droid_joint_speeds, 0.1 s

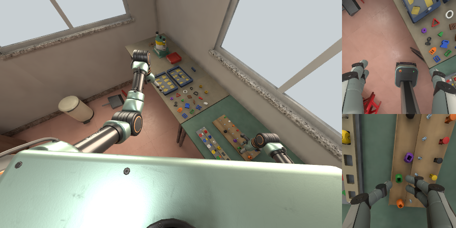R joints -23 42 91 39 -66 47, 303 -476 55, 4 -3 -100, 71 -70 5, 27, tips 0 -23 145, 12 21 147, -12 21 146. L joints 38 -9 70 -8 -108 93, 599 165 261, 0 0 -100, 0 -100 0, 126, tips 0 75 145, 12 -74 147, -12 -74 147. Torso joints 890. Base. Camera 118 2 853, 47 2 -88, 5 -100 0

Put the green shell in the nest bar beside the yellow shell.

[0.00, 0.00, 0.00, 0.00, 0.00, 0.00, 0.78, 0.000, 0.000, 0.000, 0.000, 0.000, 0.000, 0.000, 0.000, 0.000, 0.00, 0.00, 0.00, 0.00, 0.00, 0.00, 0.00, 0.000, 0.000, 0.000, 0.000, 0.000, 0.000, 0.000, 0.000, 0.000, 0.000, 0.000, 0.000, 0.00]
